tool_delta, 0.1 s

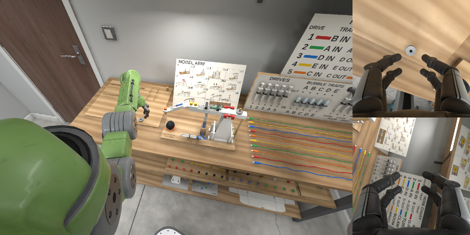R 536 268 384, -26 34 90, -22 -93 29, 46, tips 18 -31 146, 18 31 146, -18 31 146, -18 -31 146. L -215 689 620, 0 100 0, 97 0 25, 42, tips 18 29 147, 18 -29 147, -18 -29 147, -18 29 147. Base. Head 29 49. Camera 762, 0 75 66, 100 0 0

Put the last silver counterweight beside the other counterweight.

R499500500t500500500i500501500m500500500r500500500 L498498504500500496501t500499500i500500500m500500500r500500500 B500500500 E501500
